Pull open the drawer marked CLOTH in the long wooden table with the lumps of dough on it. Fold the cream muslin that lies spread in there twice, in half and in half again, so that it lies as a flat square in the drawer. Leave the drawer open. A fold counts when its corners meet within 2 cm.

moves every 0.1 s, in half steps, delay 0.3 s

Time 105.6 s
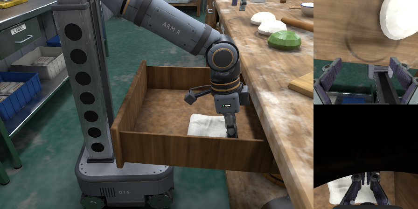C533 R548598368523597494474500404001e468498386 L591552532500600500501500400106e510500532

hold
hold
hold
hold
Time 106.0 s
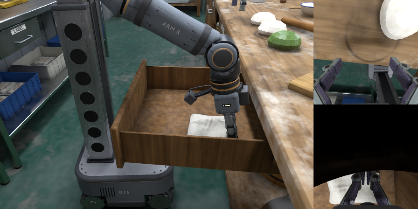C533 R548598368523597494474500404001e468498386 L591552532500600500501500400106e510500532

hold
hold
hold
hold
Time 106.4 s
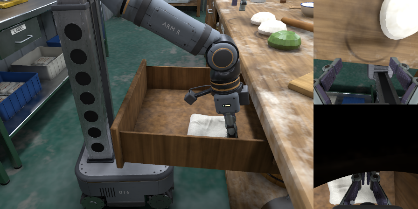C533 R548598368523597494474500404001e468498386 L591552532500600500501500400106e510500532

R498498501500500500514
hold
hold
hold
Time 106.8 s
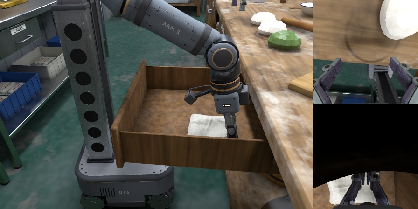C533 R548598368523597494474500404001e468498386 L591552532500600500501500400106e510500532

hold
hold
R498496501500500500494
R499486503
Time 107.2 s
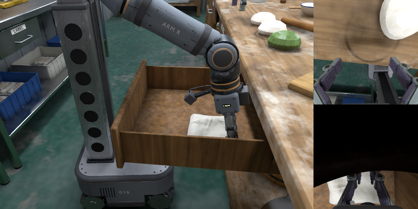C533 R548598368523597494474500404016e468498386 L591552532500600500501500400106e510500532

R499468503
R492454509501498502507
R485450519502496506510
R474452536502494512500
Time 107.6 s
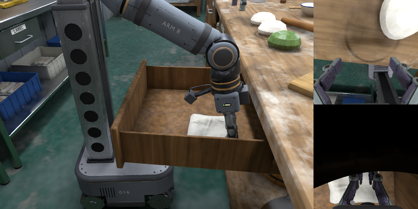C533 R548595368523597494474500404009e467497385 L591552532500600500501500400106e510500532

R465456553504492518505
R463462556504490520500
R470472550505492515500
R479482532503494510500
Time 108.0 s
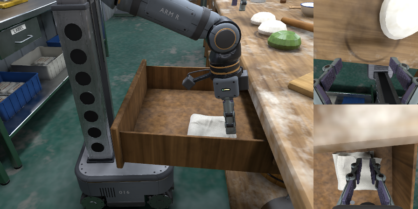C533 R544587373518598495476500403020e462494381 L591552532500600500501500400106e510500532

hold
hold
R498498501501500502500
hold
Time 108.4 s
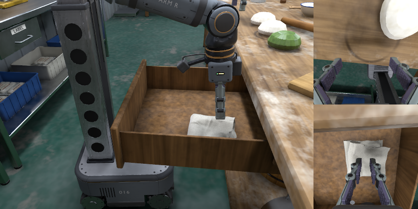C533 R540584380511599498480500402020e460494382 L591552532500600500501500400106e510500532

hold
R507502515499502496500
R515506529499506490503
R525512546497510484500
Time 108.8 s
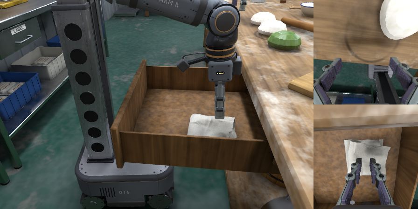C533 R540584380510599498480500402020e460494382 L591552532500600500501500400106e510500532

R528512554496512480504
R527512550496510482500
R518508538498508486500
R511504520498504492500
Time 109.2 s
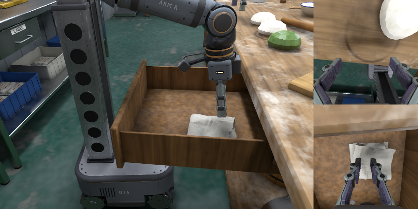C533 R544586386517598496476500403024e459498389 L591552532500600500501500400106e510500532

hold
R501498502
hold
hold
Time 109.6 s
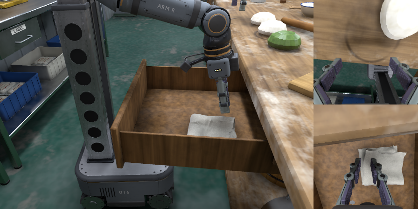C533 R547587391523597493472500404024e459501395 L591552532500600500501500400106e510500532

R504506499499506498500
R507514496499514498497
R513522494499518498500
R513524494499520498500
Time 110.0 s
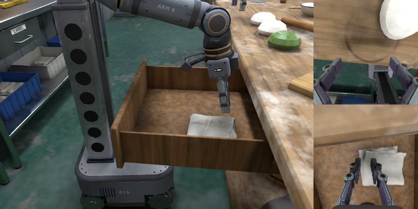C533 R548587391523597493472500404024e459501395 L591552532500600500501500400106e510500532

R511524496499514496500
R506522498
R502522499
R500522500
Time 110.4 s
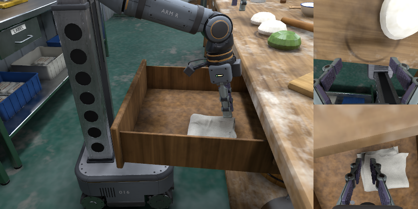C533 R550592390524597490461500408021e462503398 L591552532500600500501500400106e510500532

R500514500500500500500
R501506502
hold
R498498501500500500490
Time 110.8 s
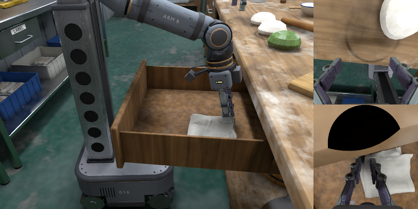C533 R551596390524597490461500408021e464504400 L591552532500600500501500400106e510501532

R498498501500500500490
R498498501500500500490
R498498501500500500486
hold
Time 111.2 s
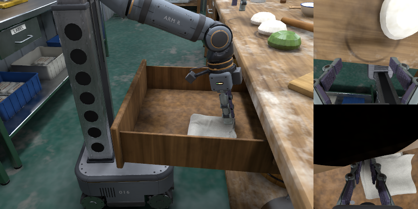C533 R551596390524597490461500408014e464504400 L591552532500600500501500400106e510500532

hold
hold
hold
hold
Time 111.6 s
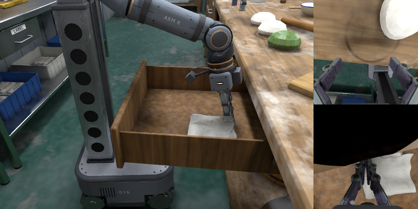C533 R551596390524597490461500408002e464504400 L591552532500600500501500400106e510500532

hold
R501496502503496497500
R502494506506490494500
R503492510513482489500
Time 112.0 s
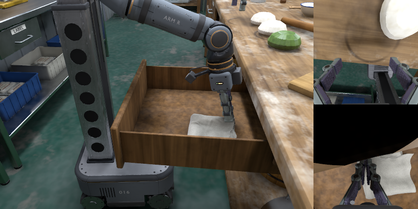C533 R551596390524597490461500408002e464504400 L591552532500600500501500400106e510500532

R504492513517478488500
R505494515521474487500
R505498517519476488500
R502502514515480489500
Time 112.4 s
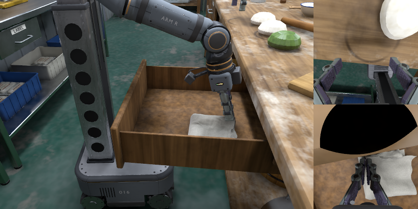C533 R551595391529596498469508405002e463503397 L591552532500600500501500400106e510500532

R503502510512486492500
R500500506
hold
hold
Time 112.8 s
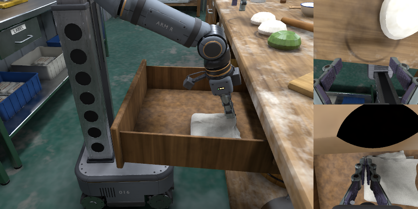C533 R552596394535593513483520404002e462501393 L591552532500600500501500400106e510500532

hold
R499498503494500500500
R499498504484500503500
R500498506474500504500
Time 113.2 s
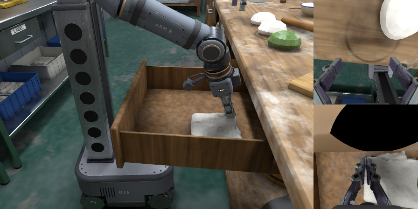C533 R552596394535593514483521404002e463501393 L591552532500600500501500400106e510500532

R500498506466502507500
R500496506462504506500
R498496507460504506500
R498496507458504507500
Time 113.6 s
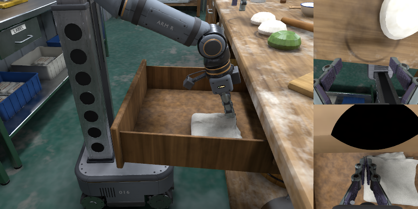C533 R552596394533594502483508402002e462503398 L591552532500600500501500400106e510500532

R500496506458504507500
R500498506458504507500
R500498506458504507500
R498500507459504509500
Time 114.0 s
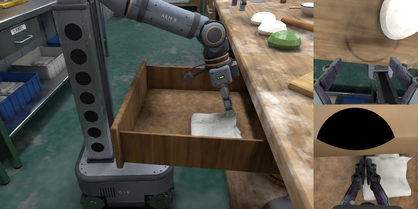C533 R552595395528593478481483403002e463506410 L591552532500600500501500400106e510500532

R500502506457504511500
R498504507459504511500
R500504506459506511500
R499504504459506511500
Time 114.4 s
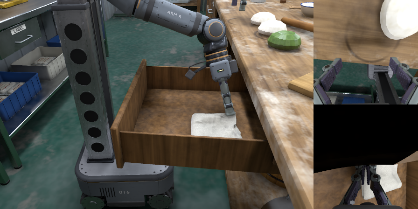C533 R553596396521585452481455413002e468508422 L591552532500600500501500400106e510500532

R499504504459506511500
R497506505462504512500
R500504506466504511500
R499502504471504509500
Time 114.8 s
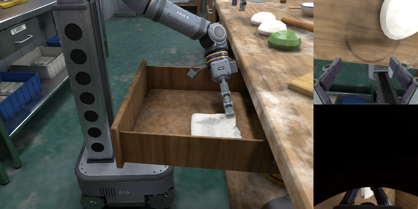C533 R553597397515574434481437425002e477508430 L591552533500600500501500400106e510501532

R499500504478502505500
R498500501489502504500
hold
hold
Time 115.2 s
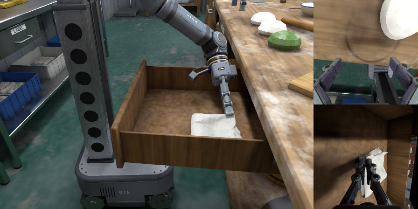C533 R553598398509560420484422440002e489507434 L591552533500600500501500400106e510501532

R497498499500500500500
hold
R498498501500500500511
R498496501
